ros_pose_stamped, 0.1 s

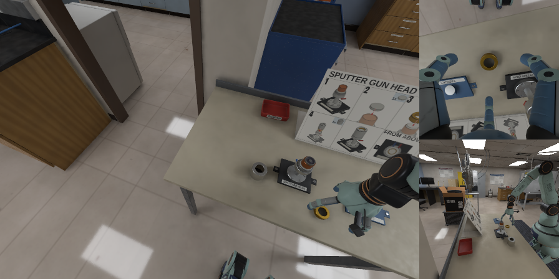R 348 -12 77, 0 0 -100, 49 87 0, 122, tips 0 -69 147, 60 34 147, -60 35 147. Base. Camera 34 249 638, 47 30 -83, 54 -84 0
pose: {position: {x: 0.3476, y: -0.0121, z: 0.0768}, orientation: {x: -0.253, y: -0.967, z: -0.002, w: 0.000}}
gripper: {position: 0.1222}
thumb: {thumb_x: 0.0000, thumb_y: -0.0692, thumb_z: 0.1468}
index: {index_x: 0.0597, index_y: 0.0345, index_z: 0.1469}
middle: {middle_x: -0.0599, middle_y: 0.0347, middle_z: 0.1469}
base: {forward: 0.0000, left: 0.0000, turn_left: 0.000}

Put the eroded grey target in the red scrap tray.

pose: {position: {x: 0.3496, y: -0.0096, z: 0.0998}, orientation: {x: -0.328, y: -0.945, z: -0.002, w: 0.000}}
gripper: {position: 0.1056}
thumb: {thumb_x: 0.0000, thumb_y: -0.0642, thumb_z: 0.1468}
index: {index_x: 0.0497, index_y: 0.0285, index_z: 0.1469}
middle: {middle_x: -0.0509, middle_y: 0.0287, middle_z: 0.1469}
base: {forward: -0.0001, left: -0.0002, turn_left: 0.000}
